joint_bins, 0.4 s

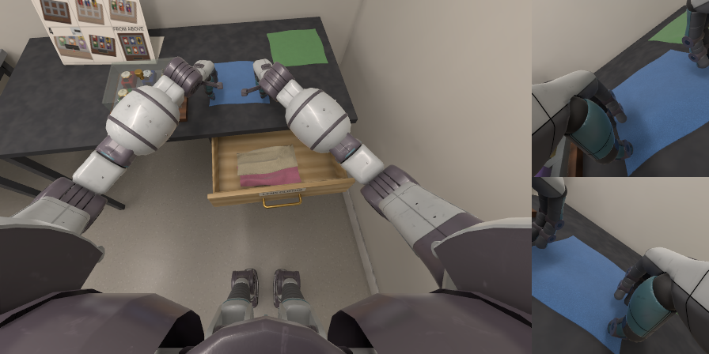R joints 40 17 -46 90 1 -57 42, 776 19 882, 29 5 -95, 94 16 30, 35, tips 20 26 154, 30 81 155, 6 81 155. L joints 37 34 -37 95 15 -58 39, 767 213 879, 21 -1 -98, -98 2 -21, 33, tips 21 -28 154, 30 -81 155, 5 -81 154. Torso joints 565. Base. Head 0 66. Camera 91 0 1522, 41 0 -91, 0 -100 0

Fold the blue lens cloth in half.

147 118 130 101 153 113 114 69 128 131 128 128 130 128 128 130 128 148 120 123 102 149 118 112 69 128 126 128 128 126 128 128 126 128 128 128 128 128 128 128
